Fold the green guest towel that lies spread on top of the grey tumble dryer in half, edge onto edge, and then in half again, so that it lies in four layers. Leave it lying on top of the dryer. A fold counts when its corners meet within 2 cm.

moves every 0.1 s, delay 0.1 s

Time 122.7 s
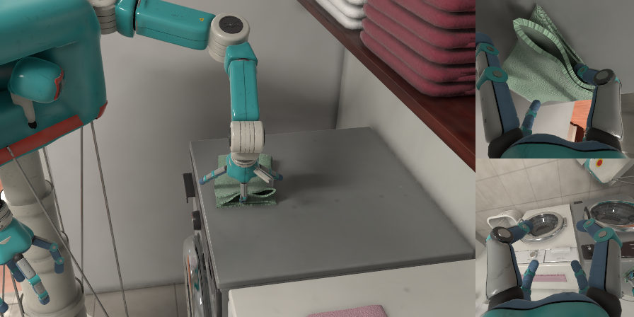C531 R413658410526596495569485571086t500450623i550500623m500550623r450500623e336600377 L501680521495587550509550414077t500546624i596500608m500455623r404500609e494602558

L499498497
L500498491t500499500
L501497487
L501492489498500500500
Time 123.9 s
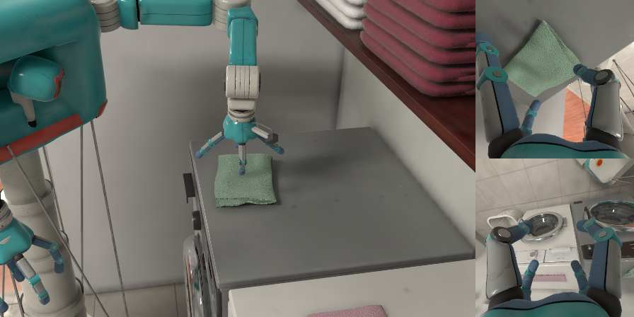C531 R413658409526596495569485571086t500450623i550500623m500550623r450500623e336600377 L499656516498598519509519402076t500545624i596500608m500455623r404500608e496585576

R500497500500500500500 L463460510490500499500
R499499501 L463464511491500500500
L466467509492500500500
L479480506
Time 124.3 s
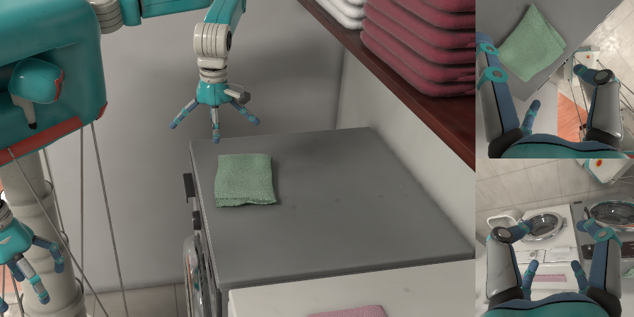C531 R413658410526597495569485571086t500450623i550500623m500550623r450500623e337600377 L482638521500600502510502401076t500545624i596500608m500455623r404500608e491574592

L492493502499500500500
hold
hold
L507513486499500500500
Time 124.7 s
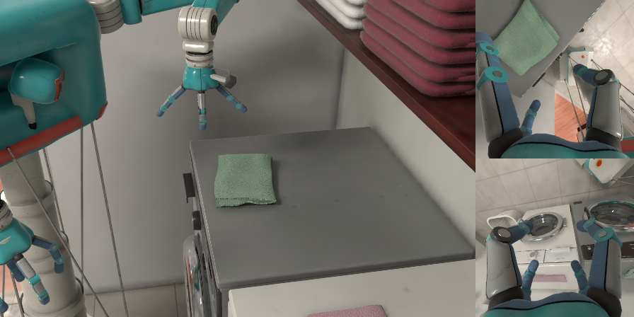C531 R413658410526597495569485571086t500450623i550500623m500550623r450500623e336600377 L478635521500600500510500401076t500545624i596500608m500455623r404500608e491574592

L513527470499499500500
L516533462499499500500
L517534460498499500500
L516535462498498499500
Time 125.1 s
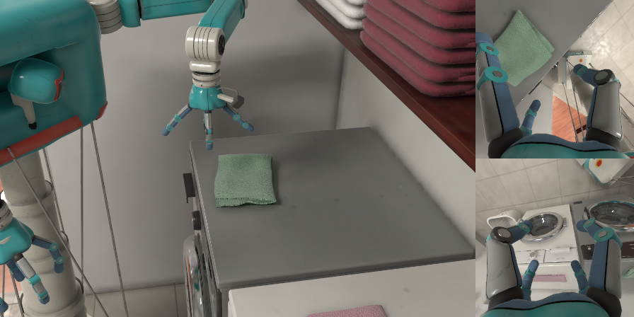C531 R413658410526597495569485571086t500450623i550500623m500550623r450500623e336600377 L483644511500600499511499401076t500545624i596500608m500455623r404500608e494581582

L514536466498498499500
L511535474497499499500e500521474
L508533483
L505529492498500499500
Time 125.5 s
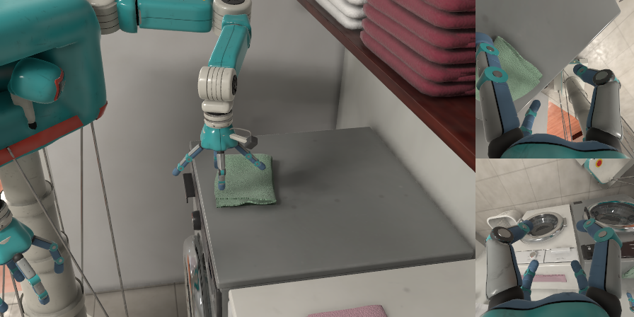C531 R413658409526597495569485571086t500450623i550500623m500550623r450500623e336600377 L489660495500600496513496401076t500545624i596500608m500455623r404500608e496591568

R499499501 L502527498498500499500
L502524500
L502523501
L501522501499500500500
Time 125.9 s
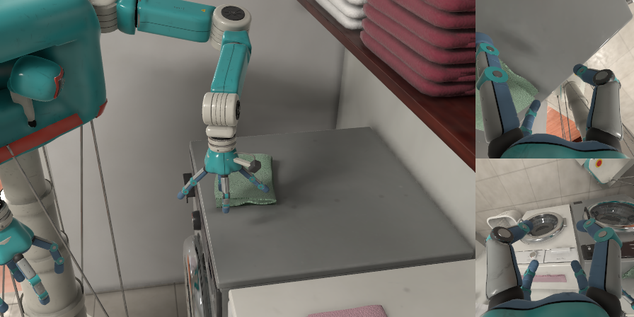C531 R413658410526597495569485571086t500450623i550500623m500550623r450500623e336600377 L491674493501600494514494401076t500545624i596500608m500455623r404500608e494600565

L501520501498500500500
L501517501
L501515500499500499500
L500508500
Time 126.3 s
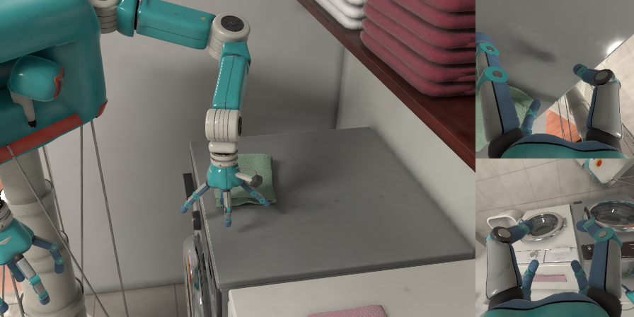C531 R413658410526597495569485571086t500450623i550500623m500550623r450500623e336600377 L492682493501600492514492401076t500545624i596500608m500455623r404500608e494604565

hold
hold
L499499501
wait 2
L498498500
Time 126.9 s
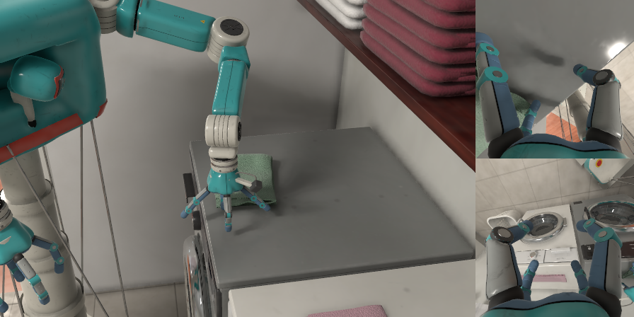C531 R413658410526597495569485571086t500450623i550500623m500550623r450500623e336600377 L492685493501600491513491401076t500545624i596500608m500455623r404500608e493605565

hold
hold
hold
L499500503
L499502506
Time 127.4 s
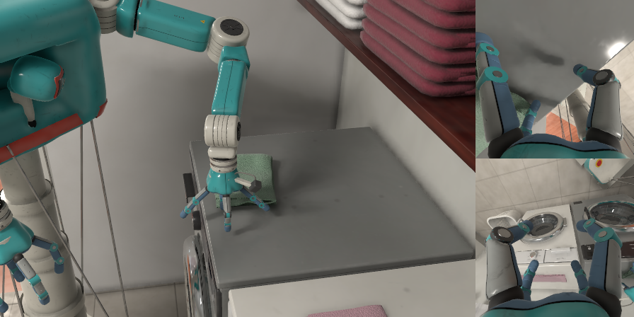C531 R413658410526597495569485571086t500450623i550500623m500550623r450500623e336600377 L491684493501600492513491401076t500545624i596500608m500455623r404500608e493605565

L498502508
L498500508
L498499507
L499499506
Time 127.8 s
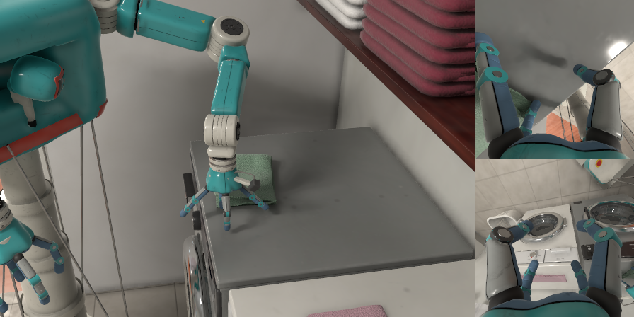C531 R413658410526597495569485571086t500450623i550500623m500550623r450500623e336600377 L491685496501600491514491401076t500545624i596500608m500455623r404500608e493605568

L499499506
L498498505
L498498504
L499498504
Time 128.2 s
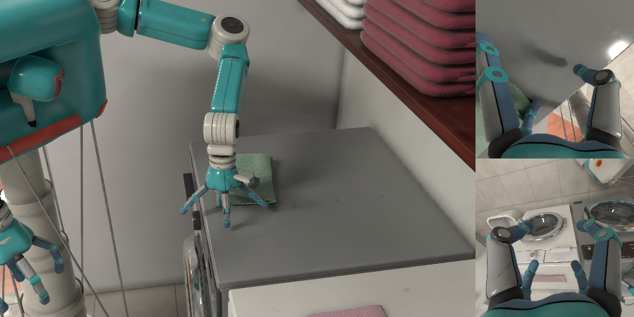C531 R413658410526597495569485571086t500450623i550500623m500550623r450500623e336600377 L491685498501600491514491401076t500545624i596500608m500455623r404500608e493605570

hold
hold
hold
L500499499
